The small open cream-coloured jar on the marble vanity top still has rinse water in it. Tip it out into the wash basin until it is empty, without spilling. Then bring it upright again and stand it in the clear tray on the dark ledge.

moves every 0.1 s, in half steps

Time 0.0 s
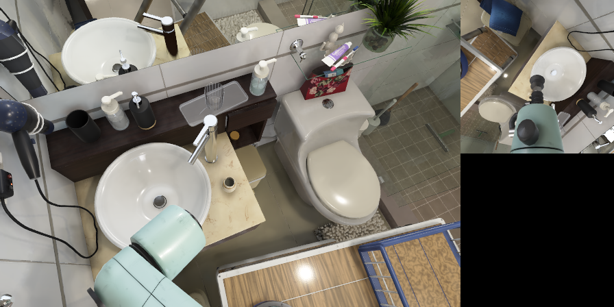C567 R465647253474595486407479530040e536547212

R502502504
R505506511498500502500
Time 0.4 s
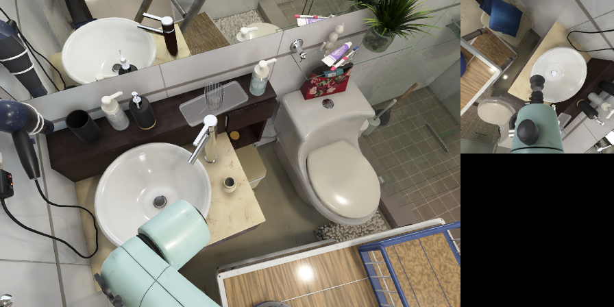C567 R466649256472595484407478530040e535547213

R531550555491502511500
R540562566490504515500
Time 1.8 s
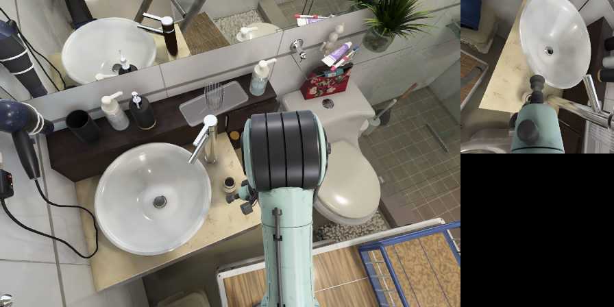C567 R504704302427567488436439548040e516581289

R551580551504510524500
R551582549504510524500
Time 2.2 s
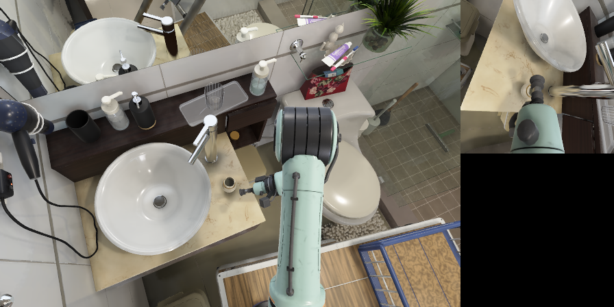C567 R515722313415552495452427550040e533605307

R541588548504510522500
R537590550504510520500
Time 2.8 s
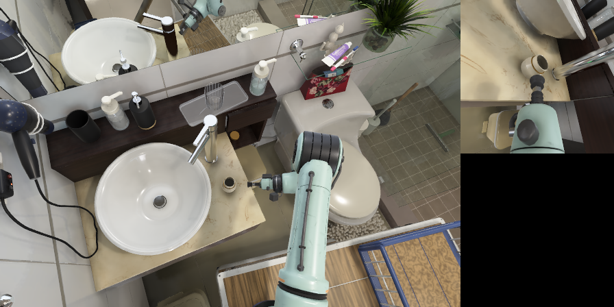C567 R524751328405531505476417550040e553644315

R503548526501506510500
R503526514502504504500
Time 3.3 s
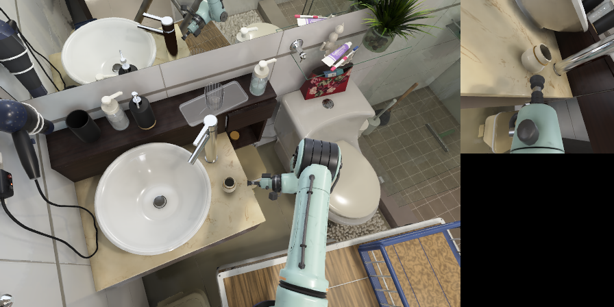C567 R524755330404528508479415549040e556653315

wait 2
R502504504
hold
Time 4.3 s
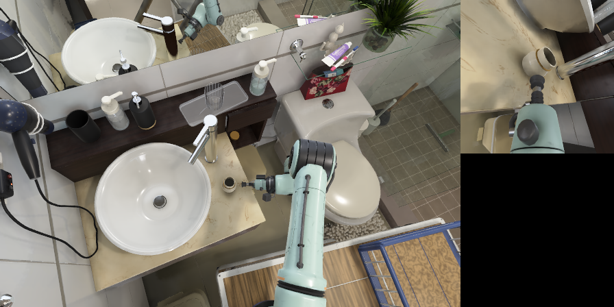C567 R518758330404528508479415549040e553655315

R466514501
R476510502
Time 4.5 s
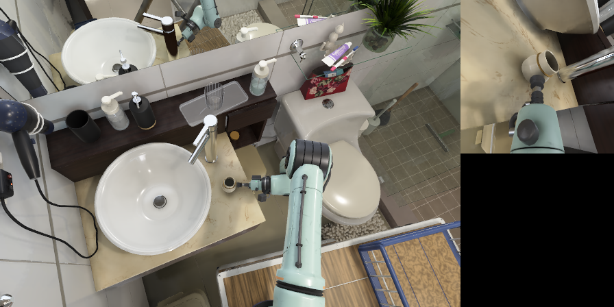C567 R514760330404528508479415549000e551656315

R484508502
R488506503
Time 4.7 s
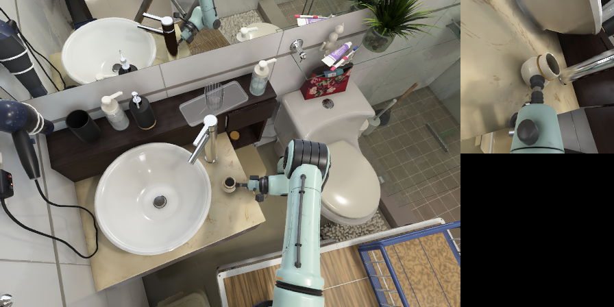C567 R513760330404528508479415549000e550656316

hold
hold
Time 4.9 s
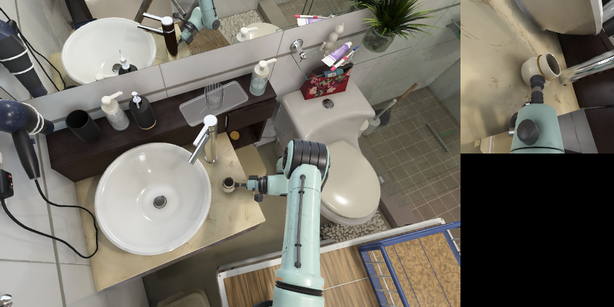C567 R512760330404528508479415549000e550656316

R502498502
R502488502
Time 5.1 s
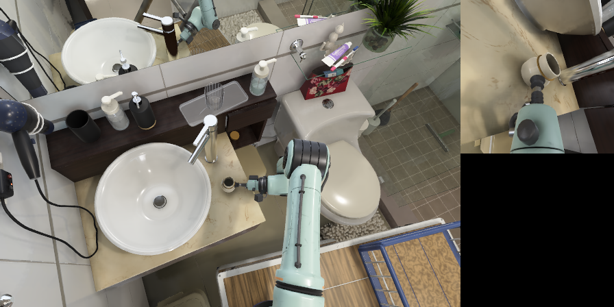C567 R512759330404528508479415549000e550656316

R504476502
R506470503
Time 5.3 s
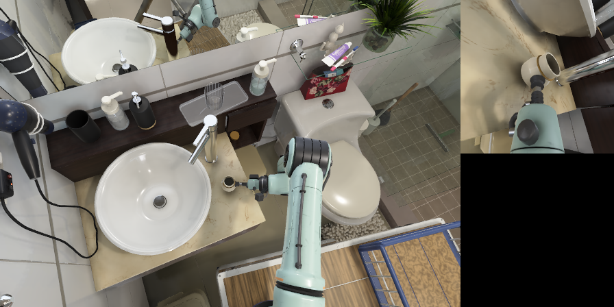C567 R512757330404528508479415549000e550653316

R506474503500500502500
R504482502
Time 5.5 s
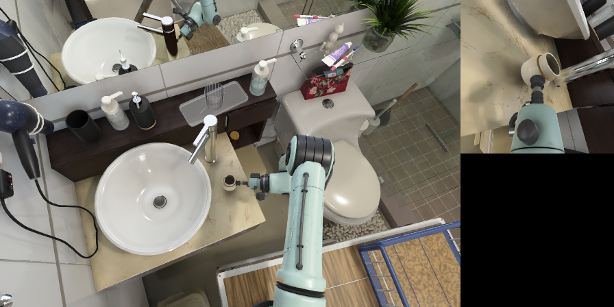C567 R513754330404528508480415549000e550650316

R502492502
hold
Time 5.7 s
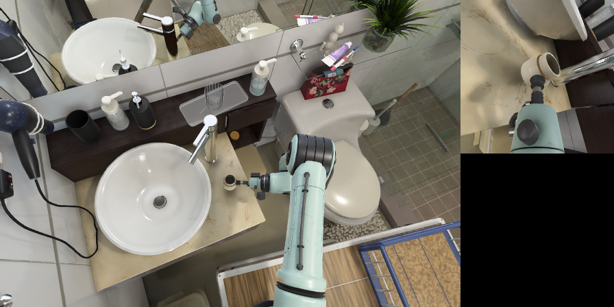C567 R513752330404527508480415549000e550649316

hold
R502492500
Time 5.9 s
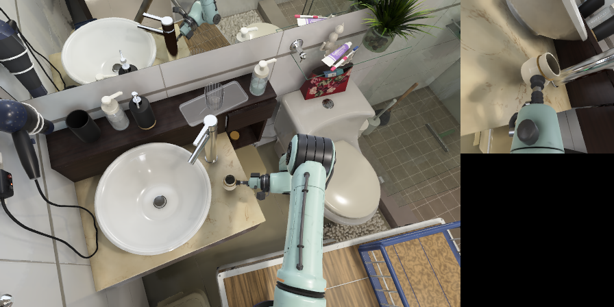C567 R513752330404527508480415549000e550649316

R502478498e492472501
R503456494
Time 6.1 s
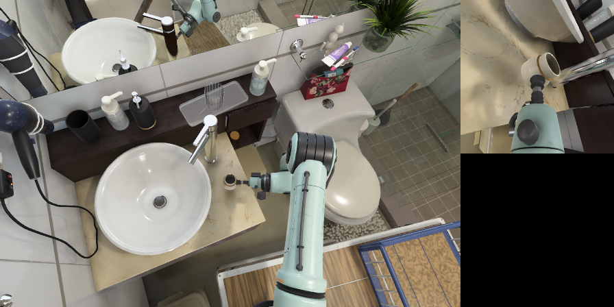C567 R513749329404528508480415549000e550646316

R501436492500502500500
R495418487
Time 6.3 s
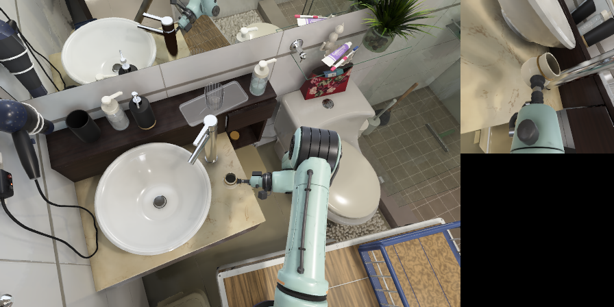C567 R513740328404528509480415549000e549639315

R490408483498502502500
R478408478498502502500
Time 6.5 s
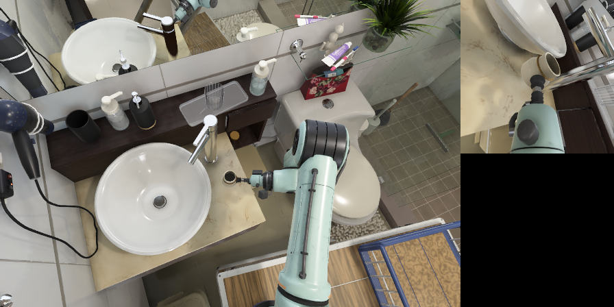C567 R512732326404528510481415550000e549628314

R466414475500502500500
R449428471500502500500
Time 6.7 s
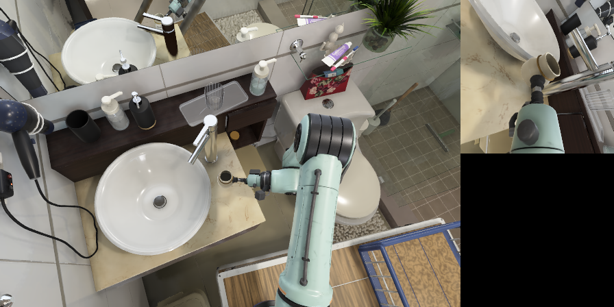C567 R506720322405528512481415550000e546618311

R431444467500502502500
R419468466500502502500
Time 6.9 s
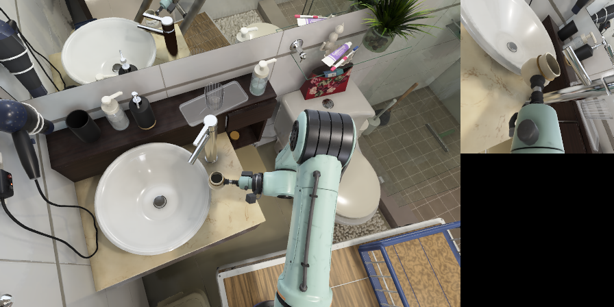C567 R498715318405527513482415550000e543611309

R411486465
R409502465500502500500
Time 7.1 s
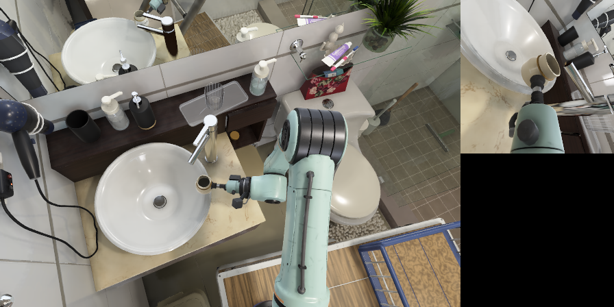C567 R487714314405527513482415550000e538609308

R409514465498502500500
R409522467494502501500
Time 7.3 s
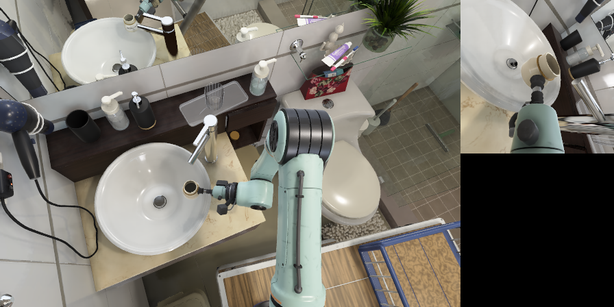C567 R479715311405528514483416551000e533610309

R413524469488504503500
R422524472480508504500
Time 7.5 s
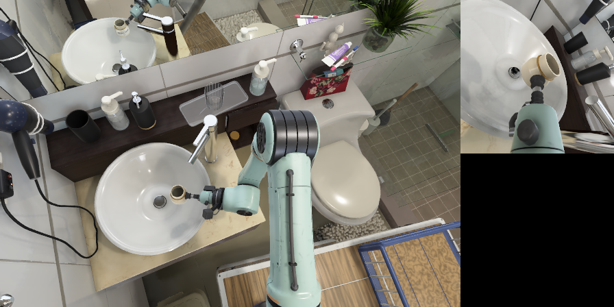C567 R467718306405527514485419556000e527614311

R434520477472510503500
R455516486467510505500
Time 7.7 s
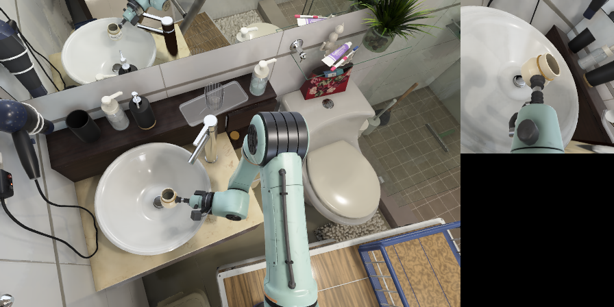C567 R461720304405528515488424563000e523617311

R475510491463510506500
R488504497451514509500
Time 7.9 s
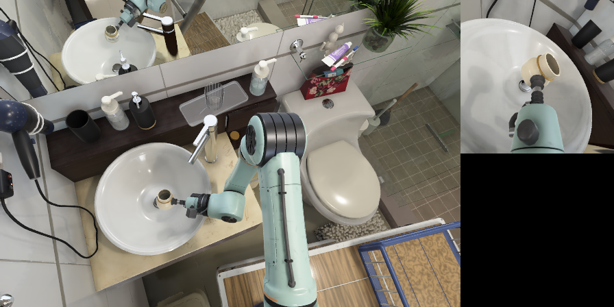C567 R458721303405527515494437577000e523618312

R498502502437518510500
R502502502425522511500e530508505
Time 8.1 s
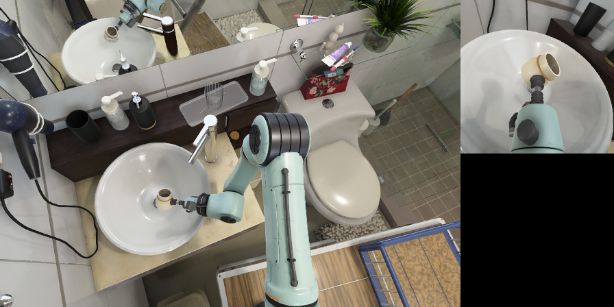C567 R458721303405527515500452588000e525619312

R504502502418524512500e536510506
R502500502420522512500e532510503
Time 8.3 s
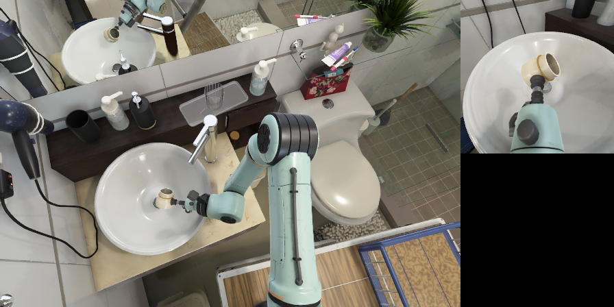C567 R458721303405528515513489599000e529620313

R500500504426520513500
R502502504435518510500
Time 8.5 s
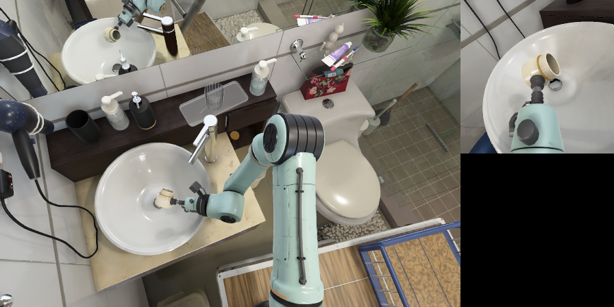C567 R458721303405527515520517597000e532621313

R502502502445516509500
R502500502451516509500
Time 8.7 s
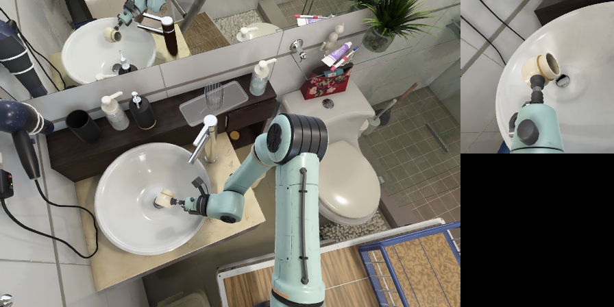C567 R458721303405527515525536590000e534622313

R502500502451514507500
R502502502451514507500
